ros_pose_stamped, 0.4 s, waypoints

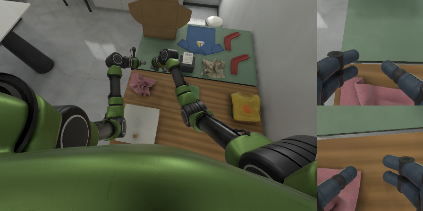R 650 88 115, 28 -3 -96, -1 -100 3, 32, tips 0 -25 145, 12 24 146, -12 23 147. L 655 235 181, 71 0 -70, -7 -100 -6, 28, tips 0 23 145, 12 -22 147, -12 -22 146. Base. Camera 90 10 871, 35 5 -93, 15 -99 0
right_pose: {position: {x: 0.6503, y: 0.0884, z: 0.1151}, orientation: {x: 0.990, y: -0.002, z: 0.140, w: 0.014}}
right_gripper: {position: 0.0321}
right_thumb: {thumb_x: 0.0000, thumb_y: -0.0254, thumb_z: 0.1453}
right_index: {index_x: 0.0115, index_y: 0.0242, index_z: 0.1463}
right_middle: {middle_x: -0.0115, middle_y: 0.0235, middle_z: 0.1467}
left_pose: {position: {x: 0.6547, y: 0.2355, z: 0.1806}, orientation: {x: -0.922, y: 0.045, z: -0.385, w: 0.016}}
left_gripper: {position: 0.0280}
left_thumb: {thumb_x: 0.0000, thumb_y: 0.0228, thumb_z: 0.1454}
left_index: {index_x: 0.0115, index_y: -0.0221, index_z: 0.1465}
left_middle: {middle_x: -0.0115, middle_y: -0.0225, middle_z: 0.1465}
base: {forward: 0.0000, left: 0.0000, turn_left: 0.000}

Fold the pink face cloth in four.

right_pose: {position: {x: 0.6431, y: 0.0952, z: 0.1026}, orientation: {x: 0.993, y: -0.021, z: 0.119, w: 0.006}}
right_gripper: {position: 0.0210}
right_thumb: {thumb_x: 0.0000, thumb_y: -0.0213, thumb_z: 0.1452}
right_index: {index_x: 0.0115, index_y: 0.0197, index_z: 0.1463}
right_middle: {middle_x: -0.0115, middle_y: 0.0196, middle_z: 0.1467}
left_pose: {position: {x: 0.6518, y: 0.2565, z: 0.1601}, orientation: {x: -0.948, y: 0.036, z: -0.317, w: 0.004}}
left_gripper: {position: 0.0101}
left_thumb: {thumb_x: 0.0000, thumb_y: 0.0210, thumb_z: 0.1457}
left_index: {index_x: 0.0115, index_y: -0.0190, index_z: 0.1471}
left_middle: {middle_x: -0.0115, middle_y: -0.0193, middle_z: 0.1471}
